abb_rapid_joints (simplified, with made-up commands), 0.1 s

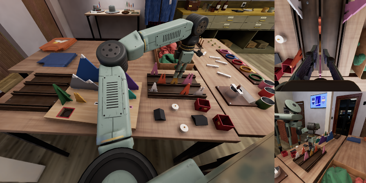R joints 8 111 84 81 70 99 25, 575 -434 953, 0 0 -100, 90 -44 0, 18. Torso joints 579. Base. Camera 229 -31 1309, 63 -27 -73, -39 -92 0
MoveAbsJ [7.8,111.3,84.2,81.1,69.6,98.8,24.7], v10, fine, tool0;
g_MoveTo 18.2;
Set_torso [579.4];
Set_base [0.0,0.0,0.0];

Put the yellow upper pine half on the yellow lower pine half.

MoveAbsJ [7.7,111.0,84.4,81.5,69.8,98.4,24.6], v40, fine, tool0;
g_MoveTo 0.0;
